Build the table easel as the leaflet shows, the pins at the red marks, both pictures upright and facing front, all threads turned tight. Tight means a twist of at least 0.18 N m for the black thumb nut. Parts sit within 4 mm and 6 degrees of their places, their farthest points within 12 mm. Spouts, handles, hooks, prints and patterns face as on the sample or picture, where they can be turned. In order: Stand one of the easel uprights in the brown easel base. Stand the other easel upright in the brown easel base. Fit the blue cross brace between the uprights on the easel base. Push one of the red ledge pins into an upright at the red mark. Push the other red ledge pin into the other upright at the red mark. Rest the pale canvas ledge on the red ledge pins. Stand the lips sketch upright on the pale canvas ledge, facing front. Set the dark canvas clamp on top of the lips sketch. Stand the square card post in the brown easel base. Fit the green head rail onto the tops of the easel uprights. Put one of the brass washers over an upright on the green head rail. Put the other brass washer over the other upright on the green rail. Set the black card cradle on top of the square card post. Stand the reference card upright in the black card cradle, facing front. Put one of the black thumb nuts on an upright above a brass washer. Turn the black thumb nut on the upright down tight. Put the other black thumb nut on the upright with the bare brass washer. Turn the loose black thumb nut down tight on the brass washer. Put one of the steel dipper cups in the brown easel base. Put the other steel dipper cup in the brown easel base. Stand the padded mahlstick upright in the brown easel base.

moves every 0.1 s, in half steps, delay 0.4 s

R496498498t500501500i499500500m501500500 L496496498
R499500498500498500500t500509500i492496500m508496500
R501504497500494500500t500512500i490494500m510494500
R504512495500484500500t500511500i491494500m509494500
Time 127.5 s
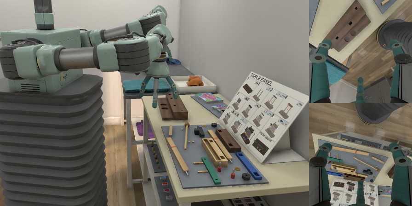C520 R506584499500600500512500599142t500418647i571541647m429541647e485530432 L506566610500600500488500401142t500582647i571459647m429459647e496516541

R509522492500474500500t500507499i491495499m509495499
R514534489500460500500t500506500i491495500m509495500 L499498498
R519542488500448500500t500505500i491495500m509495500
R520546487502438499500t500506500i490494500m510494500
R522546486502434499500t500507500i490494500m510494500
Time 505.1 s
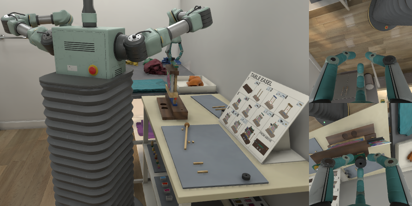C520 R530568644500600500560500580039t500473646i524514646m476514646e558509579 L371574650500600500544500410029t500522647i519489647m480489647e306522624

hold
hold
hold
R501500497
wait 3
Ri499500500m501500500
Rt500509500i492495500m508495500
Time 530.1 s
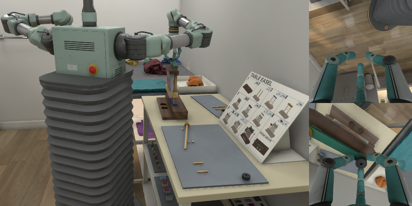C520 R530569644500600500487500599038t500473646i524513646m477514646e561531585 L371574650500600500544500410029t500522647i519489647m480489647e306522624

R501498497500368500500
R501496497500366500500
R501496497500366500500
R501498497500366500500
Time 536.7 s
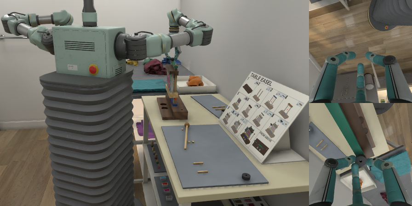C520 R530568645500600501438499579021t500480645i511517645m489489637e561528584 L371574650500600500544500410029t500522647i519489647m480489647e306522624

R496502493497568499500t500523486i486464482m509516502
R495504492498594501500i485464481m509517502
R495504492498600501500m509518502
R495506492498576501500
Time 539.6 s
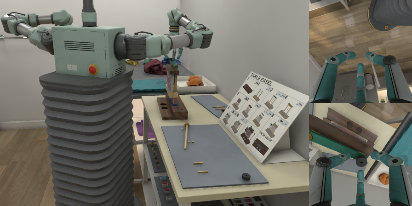C520 R530568645500600502497498600058t500463647i533518647m468518647e561532584 L371574650500600500544500410029t500522647i519489647m480489647e306522624

R505432452509470506500
R518446408519444512500
R533474373530422514500
R550508347536408512500
R559530339539406509500
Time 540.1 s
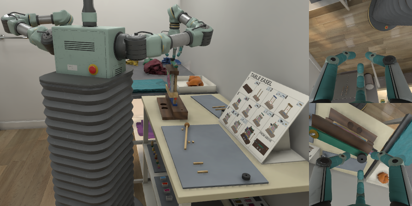C520 R530562643499600503493497600058t500463647i533518647m468518647e561529584 L371574650500600500544500410029t500522647i519489647m480489647e306522624

R564546343536410501500
R565554349534414497500
R565560357531416492500
R566562358529420489500
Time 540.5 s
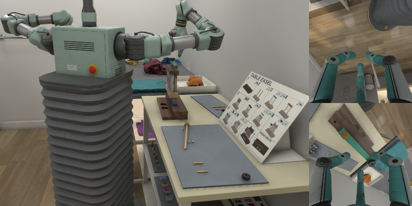C520 R535558624489598516454480586058t500463647i533518647m468518647e570531564 L371574650500600500544500410029t500522647i519489647m480489647e306522624

R565564359528422485500e442480293
R566566358527424483500
R566570361526426481500
R566572361525428479500
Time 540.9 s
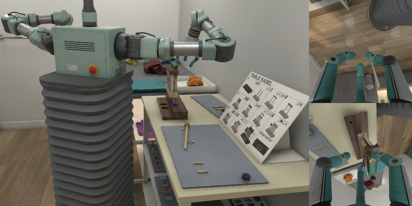C520 R545567600479594527419468550058t500463647i532518647m468518647e573538525 L371574649500600500544500410029t500522647i519489647m480489647e306522624

R564572362523428476500
R563572360522428474500e423490402
R561572362519428474500
R560572360516430473500
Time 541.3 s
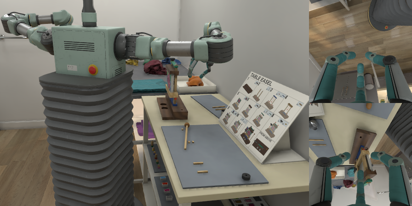C520 R555579578475592532404472507058t500463647i532518647m468518647e562534493 L371574649500600500544500410029t500522647i519489647m480489647e306522624

R557572359513430473500
R555570359512430471500e450492456
R554568357510430470500e458500463
R551566356508432471500
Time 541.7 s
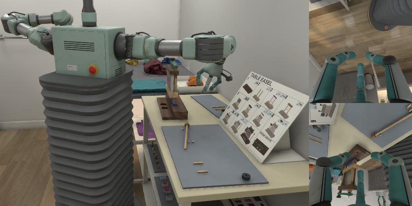C520 R566591555475591533407486466058t500463647i532518647m468518647e549531475 L371574649500600500544500410029t500522647i519489647m480489647e306522624

R547564354506432472500
R543564352503432472500
R541562348501432471500e475510480
R537558349499432472500
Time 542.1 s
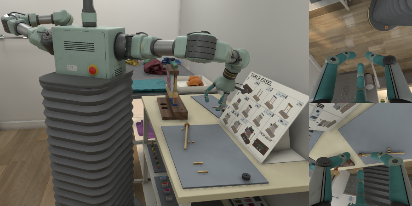C520 R575603532477593530426503433058t500463647i532518647m468518647e540530468 L371574649500600500544500410029t500522647i519489647m480489647e306522624

R532554345497432473500
R526550344494432473500
R522544341493434474500
R516540338488434474500e471516480
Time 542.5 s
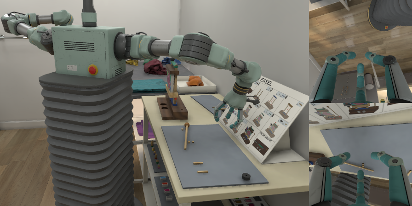C520 R582613508482595524457514411058t500463647i532518647m468518647e536531464 L371574649500600500544500410029t500522647i519489647m480489647e306522624

R509532338488436477500e471518480
R502528342484440479500e466520479
R494518357484448482500e468514480
R492512379486458485500e468512483
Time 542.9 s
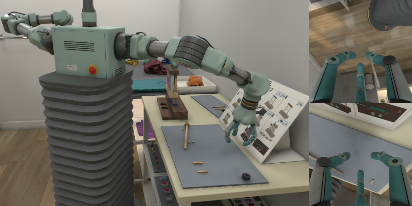C520 R586622483488598516494515401058t500463647i532518647m468518647e532533461 L371574649500600500544500410029t500522647i519489647m480489647e306522624

R490504409488468489500
R492502439493480493500
R494500468495488496500
hold
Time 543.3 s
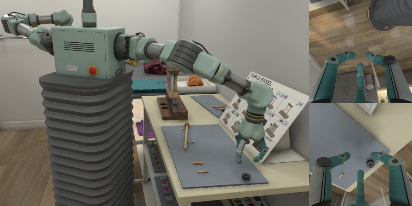C520 R587627457496600505527506404058t500463647i532518647m468518647e527536458 L371574649500600500544500410029t500522647i519489647m480489647e306522624

hold
hold
hold
hold
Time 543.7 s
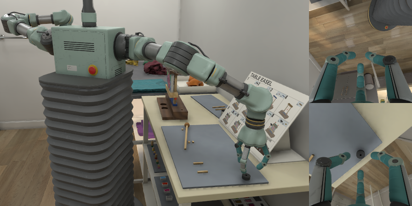C520 R585627447500600500539501408058t500463647i532518647m468518647e524537456 L371574649500600500544500410029t500522647i519489647m480489647e306522624

hold
hold
hold
R499498503
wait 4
R499510498t500505500i496498500m504497500
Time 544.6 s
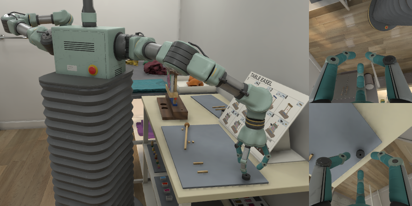C520 R585627447500600500539500408058t500463647i532518647m468518647e524537456 L371574649500600500544500410029t500522647i519489647m480489647e306522624

R498526501
R498542501t500504500i496498500m504498500
R498550501t500504499i495498499m505498499
R500546500t500510497i487493496m513493496
R499536498t500500501i499500500m500499500
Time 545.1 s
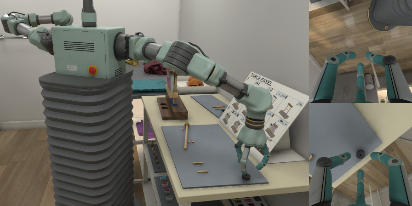C520 R586628448500600500539500408053t500466647i531517647m470517647e524537456 L371574649500600500544500410029t500522647i519489647m480489647e306522624

Rt500497501i503501501m496502501
R497508499
Rm497502501
hold
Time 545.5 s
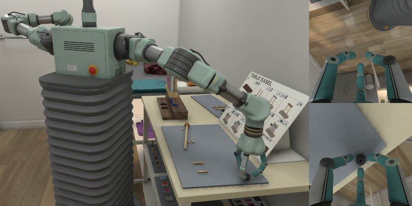C520 R586636448500600500539500408034t500474645i522513645m479512645e525542457 L371574649500600500544500410029t500522647i519489647m480489647e306522624

hold
Rt500508500i493496500m507496500
Rt500512500i490495500m511494500
Rt500512500i490495500m511494500
Rt500503500i498499500m503499499
Rt500503498i495497498m505497497
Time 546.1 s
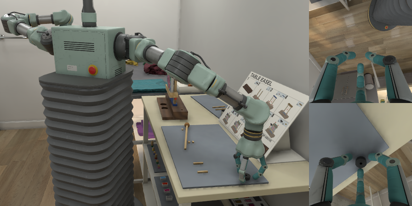C520 R585638448500600500539500408046t500469647i527515646m473516647e525544457 L371574649500600500544500410029t500522647i519489647m480489647e306522624

Rt500507496i490494495m510494494
Rt500510495i486492493m513492493
Rm512493494
hold
